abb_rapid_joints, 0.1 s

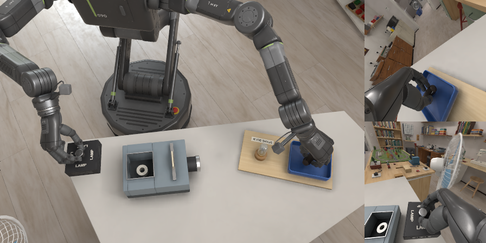R joints 108 16 -85 77 -115 59 -94, 665 62 189, 11 52 -85, 99 -13 6, 17, tips 15 29 123, 24 61 125, 6 61 126, -10 43 56, -22 42 51. L joints -50 120 29 47 -89 53 -134, 517 746 55, -15 9 -98, -51 -86 0, 17, tips 16 -28 125, 23 -62 125, 6 -59 124, -10 -43 57, -22 -41 52. Torso joints 175. Camera 969 454 1067, -45 -12 -88, -17 98 -4
T_ROB_R: MoveAbsJ [108.5,16.1,-85.1,77.0,-115.1,58.8,-94.1], vmax, fine, tool0;
T_ROB_R: g_MoveTo 16.7;
T_ROB_R: Set_thumb [14.6,29.0,123.5];
T_ROB_R: Set_index [23.8,60.9,125.3];
T_ROB_R: Set_middle [6.2,60.6,125.5];
T_ROB_R: Set_ring [-10.4,43.0,55.8];
T_ROB_R: Set_little [-21.9,41.5,50.7];
T_ROB_L: MoveAbsJ [-50.0,119.6,28.5,47.4,-89.1,53.1,-134.3], vmax, fine, tool0;
T_ROB_L: g_MoveTo 17.2;
T_ROB_L: Set_thumb [15.8,-28.3,124.6];
T_ROB_L: Set_index [23.1,-61.9,125.3];
T_ROB_L: Set_middle [6.3,-59.1,124.3];
T_ROB_L: Set_ring [-10.2,-42.8,57.2];
T_ROB_L: Set_little [-21.6,-41.0,51.9];
Set_torso [175.1];

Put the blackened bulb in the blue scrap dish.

T_ROB_R: MoveAbsJ [108.5,16.1,-85.0,77.1,-115.1,58.8,-94.1], vmax, fine, tool0;
T_ROB_R: g_MoveTo 2.0;
T_ROB_R: Set_thumb [17.0,44.0,118.8];
T_ROB_R: Set_index [22.2,51.0,121.7];
T_ROB_R: Set_middle [6.8,56.4,124.2];
T_ROB_R: Set_ring [-10.6,43.4,55.6];
T_ROB_R: Set_little [-21.5,41.5,50.7];
T_ROB_L: MoveAbsJ [-52.6,120.7,28.9,46.4,-88.1,51.8,-133.5], vmax, fine, tool0;
T_ROB_L: g_MoveTo 10.2;
T_ROB_L: Set_thumb [16.7,-32.8,123.6];
T_ROB_L: Set_index [23.3,-58.8,124.6];
T_ROB_L: Set_middle [6.2,-57.4,123.5];
T_ROB_L: Set_ring [-10.2,-41.7,58.8];
T_ROB_L: Set_little [-21.2,-40.6,53.8];
